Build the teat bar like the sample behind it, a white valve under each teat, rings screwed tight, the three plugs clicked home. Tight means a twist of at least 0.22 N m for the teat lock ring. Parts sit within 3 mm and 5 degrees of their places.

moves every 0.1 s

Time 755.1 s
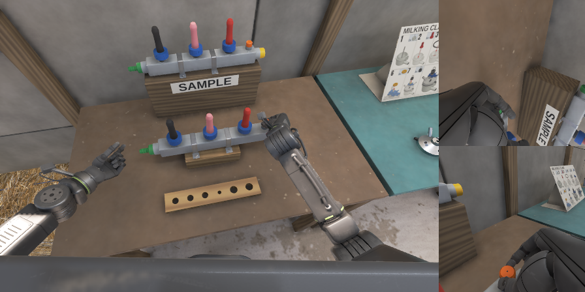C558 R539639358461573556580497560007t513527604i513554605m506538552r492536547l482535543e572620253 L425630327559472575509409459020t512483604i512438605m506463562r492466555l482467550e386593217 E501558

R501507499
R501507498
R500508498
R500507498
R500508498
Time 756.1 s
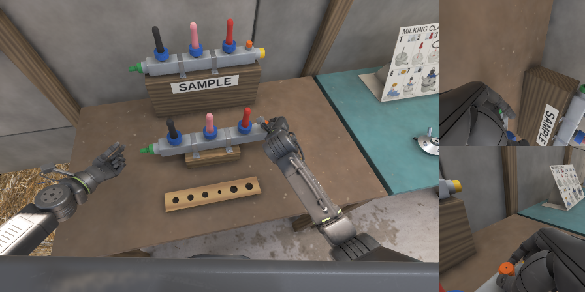C558 R539643359461572557580496560005t517529603i513556605m506538552r492536547l482535543e571621253 L425630328559472575509409459020t512483604i512438605m506463562r492466555l482467550e386593218 E501558

R500517500
R501518500
R501519501
R501520501e500500500
R502502503500500500500
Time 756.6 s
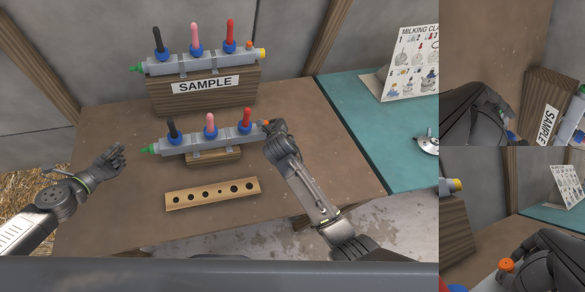C558 R539645359461572558580495560004t521532602i514558605m506538552r492536547l482535543e571621253 L425630328559471575509409459020t512483604i512438605m506463562r492466555l482467550e386593219 E501558

R502501502498500501500
hold
hold
hold
hold
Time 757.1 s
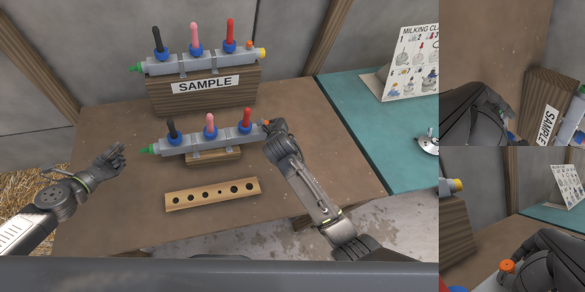C558 R539644358461572557580496560004t519531602i513558605m506538552r492536547l482535543e572621252 L425630328559472575509409459020t512483604i512438605m506463562r492466555l482467550e386593218 E501558

R503501500498501500500
R503498500
R503496501
R503494500
R503494500t502533480
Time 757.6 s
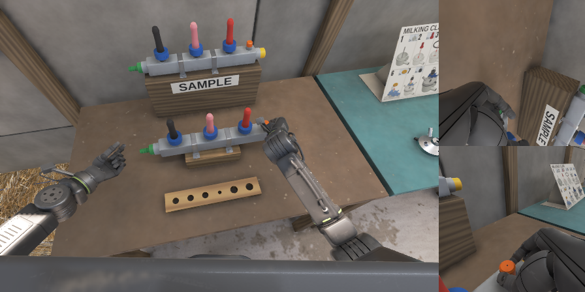C558 R539643358461573556580496560005t517531602i512558605m506538552r492536547l482535543e572621252 L425630327559472575509409459020t512483604i512438605m506463562r492466555l482467550e386593217 E501558

hold
hold
hold
R502496500t501519492i504476492
Rt500501500i500500501
Rt500499500i500502500
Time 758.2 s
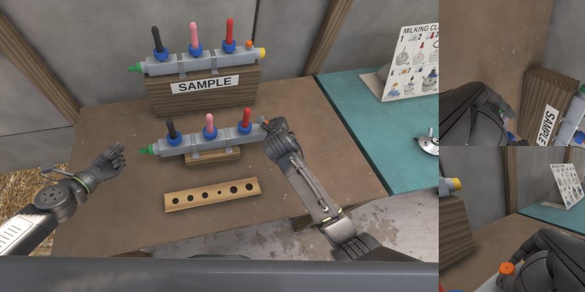C558 R539643358461573556580497560008t516528604i512558606m506538552r492536547l482535543e571621252 L425630327559472575509409459020t512483604i512438605m506463562r492466555l482467550e386593217 E501558

Ri500502499
Rt501500499i500502499
R502498498t501499499i500503500
R505494494t499488500i500508500m500499504r500499503l500499503
R509488489t497486501i500506500m500499505
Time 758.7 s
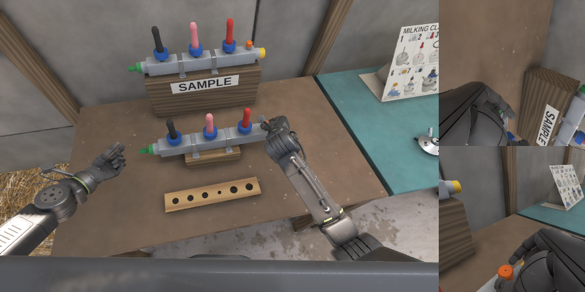C558 R539641357461573556580496560017t516521603i512564605m506538554r492536548l481534544e572621252 L425630327559472575509409459020t512483604i512438605m506463562r492466555l482467550e386593217 E501558

R515483483t497489501i501502500m500500505r500498506l501499505
R521479478t498496501m500500505r500500503
R529478474m500500504r500500503l500500502
R534478472t499501500m500499504r500500502l500500501
R532480475l500500501
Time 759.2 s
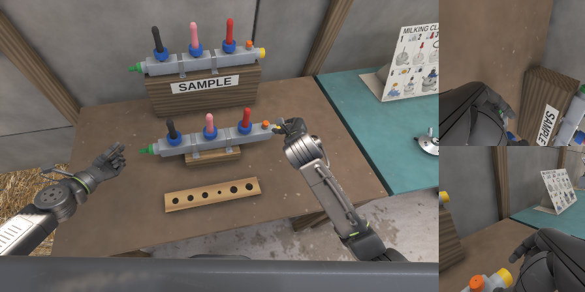C558 R549633348461573556580497560024t513514604i513565605m506537561r492535553l482534548e580619245 L425630327559472575509409459020t512483604i512438605m506463562r492466555l482467550e386593217 E501558

R525484480t499500500r500500502
R515490487r500500501l500500501
hold
R503498497r500499501 L500500499
hold
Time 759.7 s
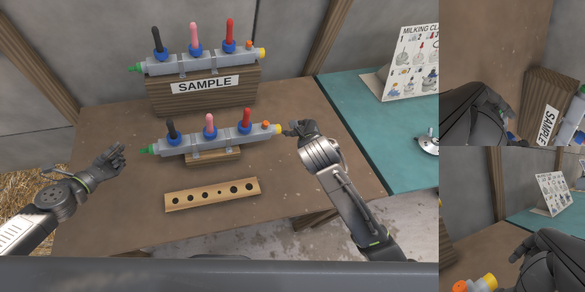C558 R554629344461573556580496560024t513514604i513565605m506537562r492534555l482534549e586617240 L425630327559472575509409459020t512483604i512438605m506463562r492466555l482467550e386593217 E501558

Rl501499501
hold
hold
hold
R500499498
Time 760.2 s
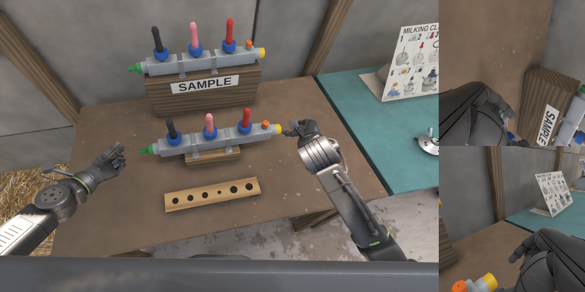C558 R554630344461573556580497560024t513514604i513565605m506537562r492534556l482533550e586617240 L425630327559472575509409459020t512483604i512438605m506463562r492466555l482467550e386593217 E501558

hold
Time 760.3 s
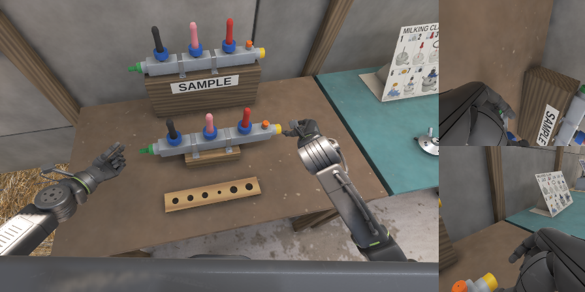C558 R554629344461573556580497560024t513514604i513565605m506537562r492534556l482533550e586617240 L425630327559472575509409459020t512483604i512438605m506463562r492466555l482467550e386593217 E501558

hold
hold
hold
hold
hold
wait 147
done
